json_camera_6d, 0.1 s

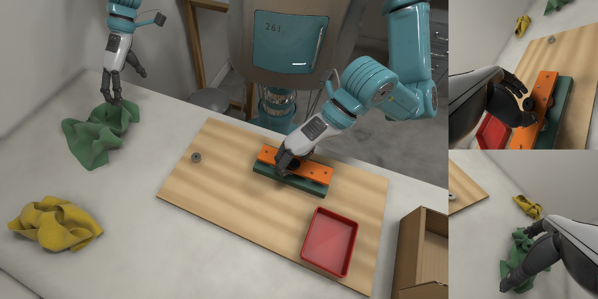R -250 -165 688, 5 56 82, -44 75 -49, 96, tips 15 -12 123, 21 106 124, 4 106 125. L 160 27 592, 5 56 83, 87 -43 25, 44, tips 15 -17 124, 21 -76 125, 4 -76 125. Base. Camera 592, -5 -56 -83
{"right": {"position": [-0.250, -0.165, 0.688], "rotation": [0.898, 0.338, -0.282, -0.438, 0.753, -0.492], "gripper": 0.096, "thumb": [0.015, -0.012, 0.123], "index": [0.021, 0.106, 0.124], "middle": [0.004, 0.106, 0.125]}, "left": {"position": [0.160, 0.027, 0.592], "rotation": [-0.495, -0.705, 0.508, 0.868, -0.432, 0.245], "gripper": 0.044, "thumb": [0.015, -0.017, 0.124], "index": [0.021, -0.076, 0.125], "middle": [0.004, -0.076, 0.125]}, "base": [0.000, 0.000, 0.000]}

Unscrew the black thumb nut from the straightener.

{"right": {"position": [-0.250, -0.165, 0.688], "rotation": [0.898, 0.338, -0.282, -0.438, 0.753, -0.492], "gripper": 0.096, "thumb": [0.015, -0.012, 0.123], "index": [0.021, 0.106, 0.124], "middle": [0.004, 0.106, 0.125]}, "left": {"position": [0.160, 0.030, 0.596], "rotation": [-0.494, -0.705, 0.509, 0.868, -0.432, 0.245], "gripper": 0.044, "thumb": [0.015, -0.017, 0.124], "index": [0.021, -0.076, 0.125], "middle": [0.004, -0.076, 0.125]}, "base": [0.000, 0.000, 0.000]}
